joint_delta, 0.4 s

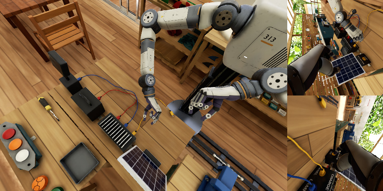R joints 11 68 -46 103 -60 16 41, 499 -290 97, 80 4 -59, -11 99 -8, 19, tips 16 23 124, 15 70 125, 7 44 73, -10 41 63, -21 40 56. L joints 86 12 -83 115 46 -66 -4, 476 -140 372, 71 -1 -70, 10 99 9, 18, tips 15 -24 124, 15 -70 126, 7 -44 74, -10 -40 66, -21 -39 60. Torso joints 862. Base. Camera 737 -257 791, -45 -18 -87, -51 85 9

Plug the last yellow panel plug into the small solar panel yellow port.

R419540534578559618384499t499500500i500500500m499500501r500500502l500500503 L500500500499500500500499t501500500i500500500m500500499r500500500l500500500 B500500500
